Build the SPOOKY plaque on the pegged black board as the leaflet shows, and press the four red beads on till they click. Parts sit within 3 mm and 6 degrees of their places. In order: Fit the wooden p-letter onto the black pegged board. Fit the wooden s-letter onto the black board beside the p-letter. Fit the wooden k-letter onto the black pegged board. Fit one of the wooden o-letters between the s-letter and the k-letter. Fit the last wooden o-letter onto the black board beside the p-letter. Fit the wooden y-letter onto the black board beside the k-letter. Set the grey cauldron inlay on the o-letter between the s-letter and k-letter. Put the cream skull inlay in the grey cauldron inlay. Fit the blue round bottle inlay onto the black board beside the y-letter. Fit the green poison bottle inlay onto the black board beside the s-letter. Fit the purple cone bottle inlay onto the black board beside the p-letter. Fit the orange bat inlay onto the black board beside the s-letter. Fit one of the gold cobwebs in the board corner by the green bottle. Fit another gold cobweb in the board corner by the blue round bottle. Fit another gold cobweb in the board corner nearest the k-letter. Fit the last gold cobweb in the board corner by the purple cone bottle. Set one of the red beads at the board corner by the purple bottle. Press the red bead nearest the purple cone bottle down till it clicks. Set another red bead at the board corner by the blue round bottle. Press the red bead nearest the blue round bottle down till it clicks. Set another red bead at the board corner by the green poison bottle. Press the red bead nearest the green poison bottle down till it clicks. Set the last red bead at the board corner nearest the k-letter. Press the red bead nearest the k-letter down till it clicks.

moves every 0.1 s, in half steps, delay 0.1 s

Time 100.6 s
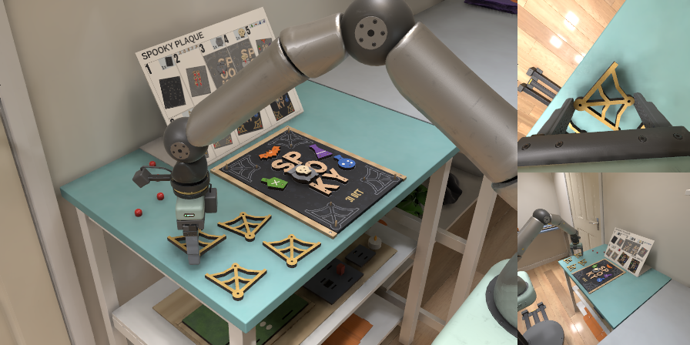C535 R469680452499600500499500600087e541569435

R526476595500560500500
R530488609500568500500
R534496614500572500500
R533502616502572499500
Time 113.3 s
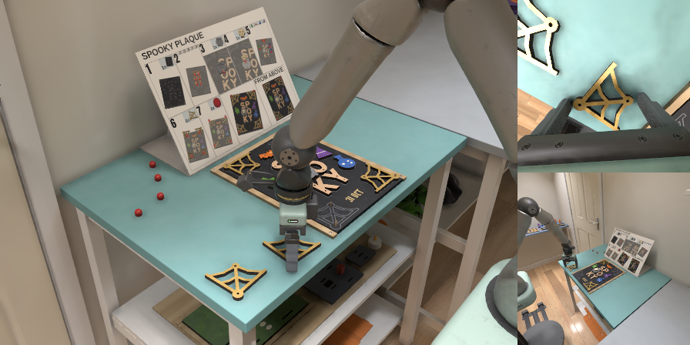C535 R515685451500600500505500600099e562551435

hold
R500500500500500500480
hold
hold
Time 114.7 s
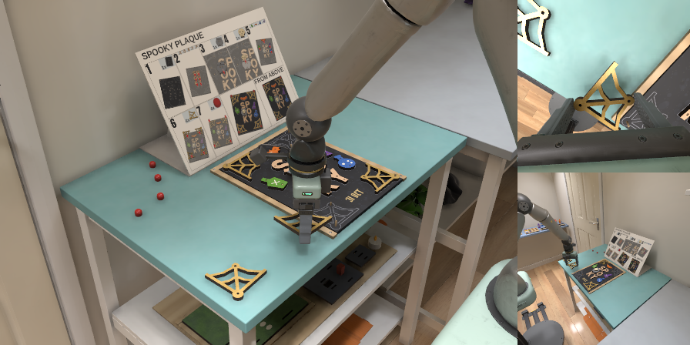C535 R523674460499600500502500600087e572546435

R572508579502494499500e538504534
R555522560500496500500
R534526536500496500500
R516516517
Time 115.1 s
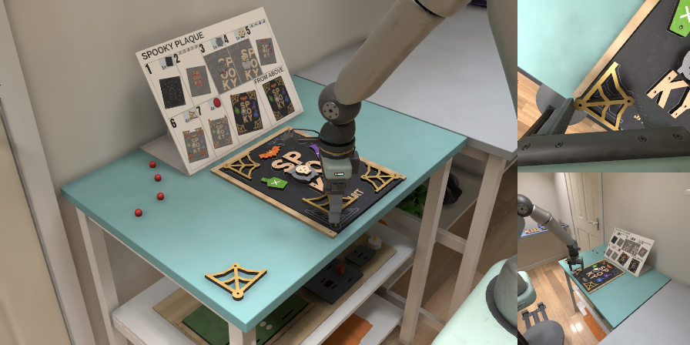C535 R536677475499600500497500600087e582546442

hold
R500500500
hold
hold
hold
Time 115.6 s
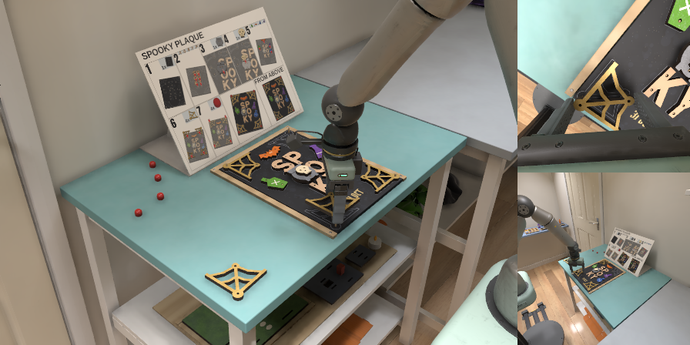C535 R537678476499600500496500600087e582547444

R500504500
R500506500
R500510500
R499512498
R499516498
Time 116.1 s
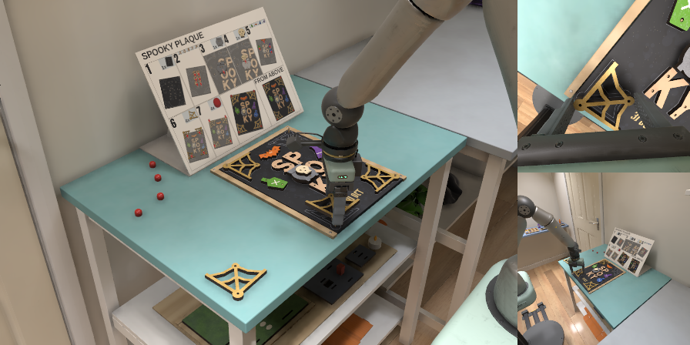C535 R537680476499600500496500600087e581548445

R500516500
R501512502
R500510500
hold
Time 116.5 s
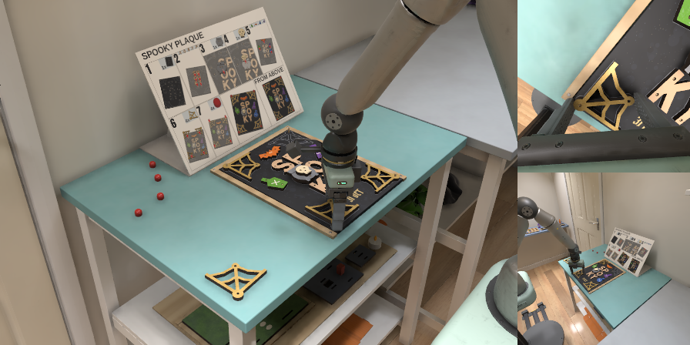C535 R537683476499600500496500600087e580549447

hold
hold
R500502500500500500511
hold
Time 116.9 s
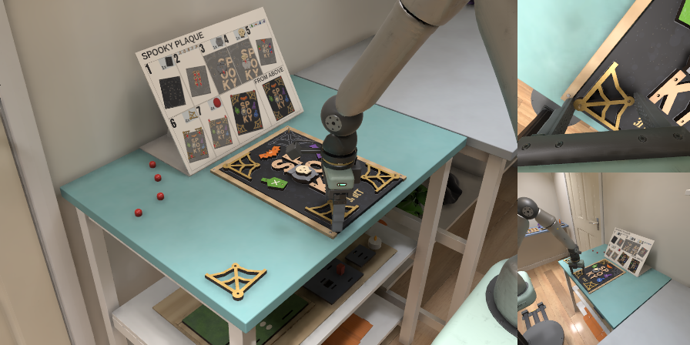C535 R537683476499600500496500600087e579550447

hold
hold
R500496500
R500482500
R497468499
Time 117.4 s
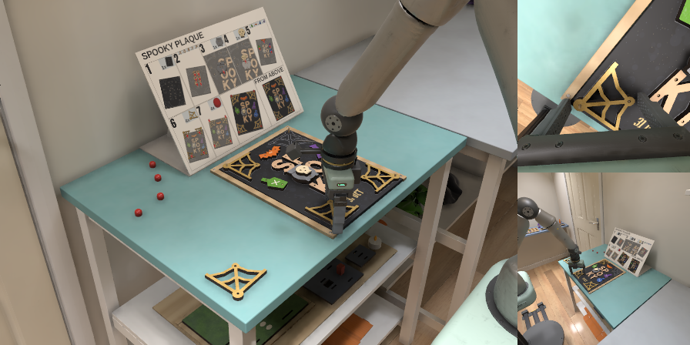C535 R537683476499600500496500600098e579550447

R489464489
R476466478
R454474456499498498500
R434482441
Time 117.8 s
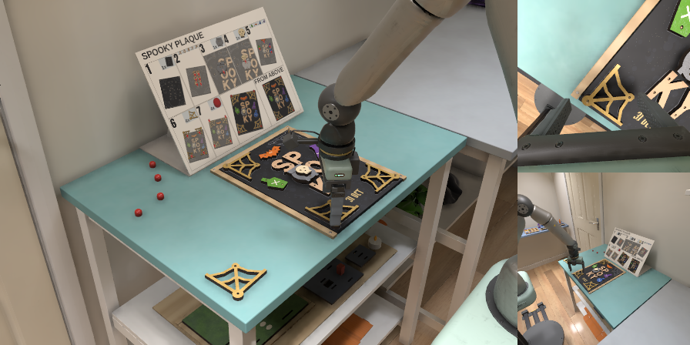C535 R535676473499600500496500600098e581546442

R424492432500498500500
R421498429500496500500
R420502427
R420500427500498500500
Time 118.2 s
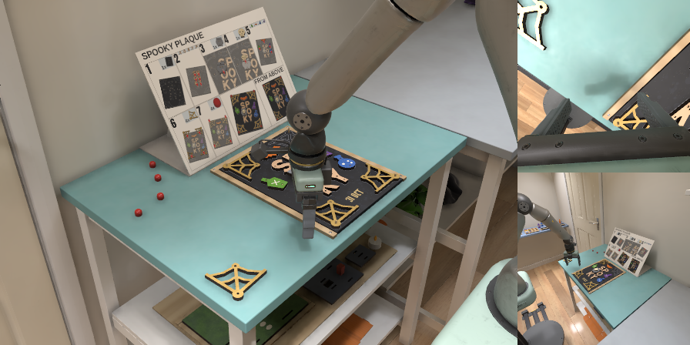C535 R519674459500600500494500600098e573546436

R421500424500496500500
R422502426
R423504430498498501500
R429508434498498501500
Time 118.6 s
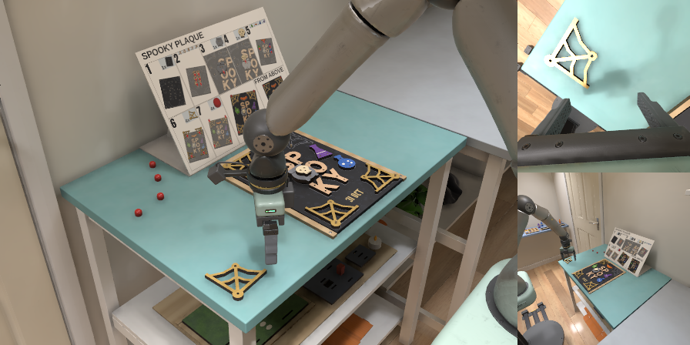C535 R501674442501600500492500600098e561549430

R445516451501498502500
R466520471501498502500
R486512486
R497504497
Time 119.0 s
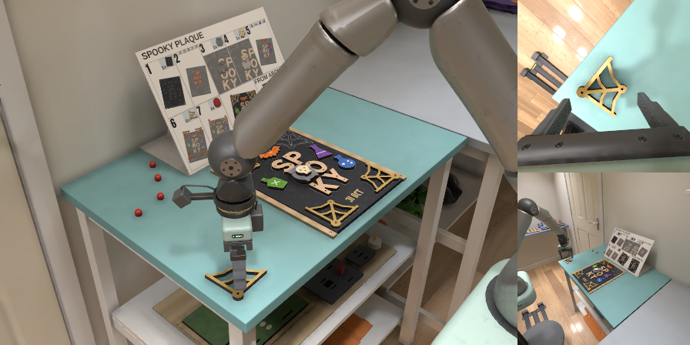C535 R489677431500600500491500600098e552554427

hold
hold
R500514500
R502526499
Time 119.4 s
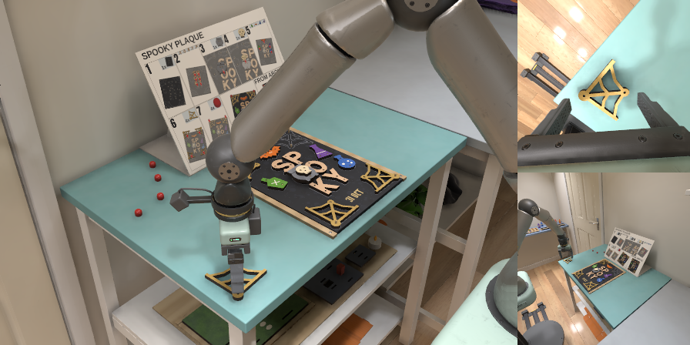C535 R489677431500600500490500600098e552554427

R500532500
R501532502
R500524500
R502514499
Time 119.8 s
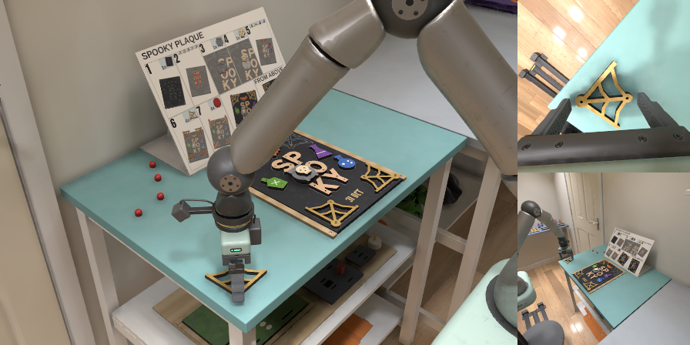C535 R489684431500600500490500600098e549557428

hold
hold
R500500500500500500481
hold
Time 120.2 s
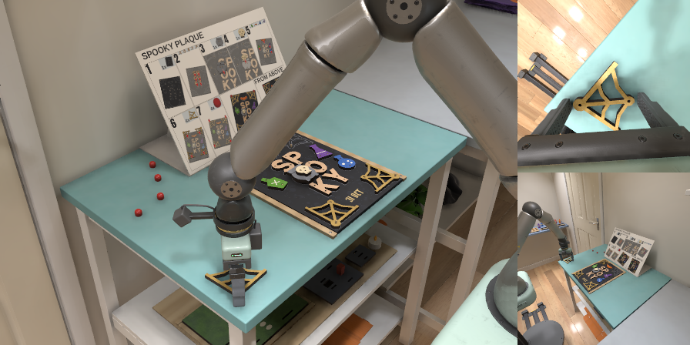C535 R489686431500600500490500600098e548558428

hold
hold
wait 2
R498484501
R499468503
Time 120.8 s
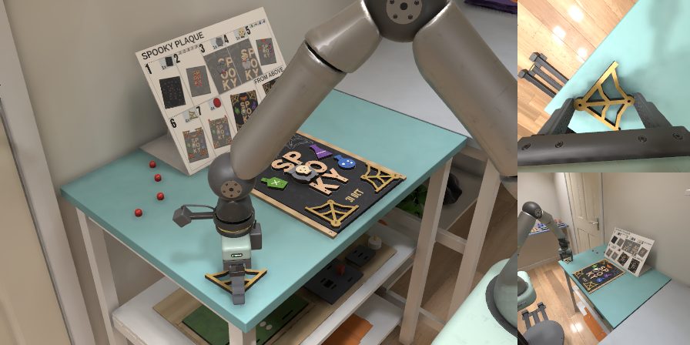C535 R489686431500600500490500600087e548558428

R504456516500510500500
R509454531499526498500
R516462560499546498500
R521476587500564500500
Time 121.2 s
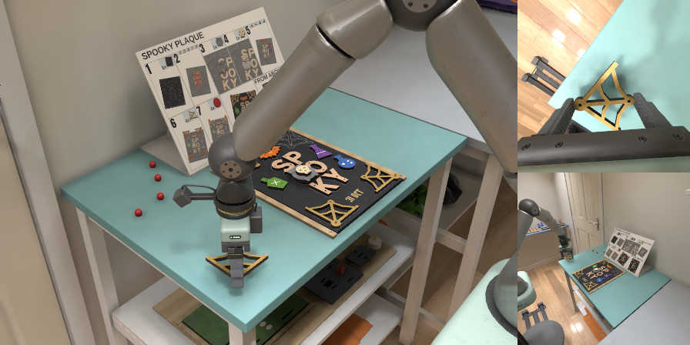C535 R490677434500600500500500600087e553554427

R524488600500574500500
R525496602500576500500
R526500604500578500500
R527502606502578499500
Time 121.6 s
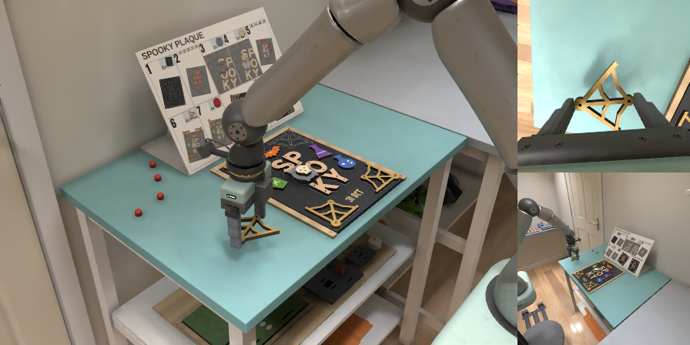C535 R495674455500600499551500586087e556553431

R524502605502578499500
R524500605501578502500
R526500604501578502500e502522536
R526500604500578500500
